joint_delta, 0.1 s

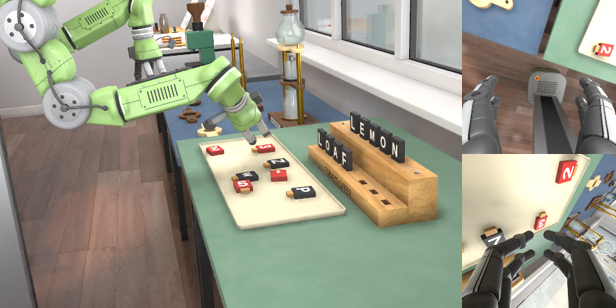R joints 21 -18 26 94 75 -96 -74, 507 -170 88, 53 55 -64, -8 78 62, 15, tips 18 -16 146, 18 15 147, -18 15 147, -18 -15 147. L joints -4 -57 79 91 128 141 -134, 346 169 147, 6 -5 -100, 10 -99 5, 126, tips 18 74 147, 18 -74 147, -18 -74 147, -18 74 147. Torso joints 761. Base. Camera -14 -1406 460, 33 89 -31, 93 -36 -8

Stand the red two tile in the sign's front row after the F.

R462509500509518431371501t500500500i500500500m500500500r500500500 B500500500
